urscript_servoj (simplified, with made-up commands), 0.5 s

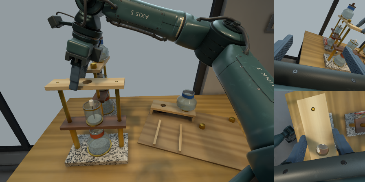R joints 117 28 -90 83 -65 85 -7, 503 -58 304, 15 32 -93, 90 -43 0, 55. L joints -1 34 37 142 -99 65 -1, 399 275 269, 84 -54 -7, -52 -84 16, 110. Torso joints 257. Base. Head -28 29. Camera 110 -43 463, 78 -41 -48, -47 -88 0
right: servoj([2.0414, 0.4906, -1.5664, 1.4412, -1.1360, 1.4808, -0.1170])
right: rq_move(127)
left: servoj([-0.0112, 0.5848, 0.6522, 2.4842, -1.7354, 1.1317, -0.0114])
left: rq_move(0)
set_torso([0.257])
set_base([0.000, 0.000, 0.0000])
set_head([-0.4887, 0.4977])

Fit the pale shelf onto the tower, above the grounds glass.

right: servoj([2.0233, 0.4998, -1.5734, 1.4645, -1.1497, 1.4595, -0.1108])
right: rq_move(150)
left: servoj([-0.0107, 0.5851, 0.6510, 2.4838, -1.7364, 1.1314, -0.0112])
set_head([-0.4861, 0.4979])
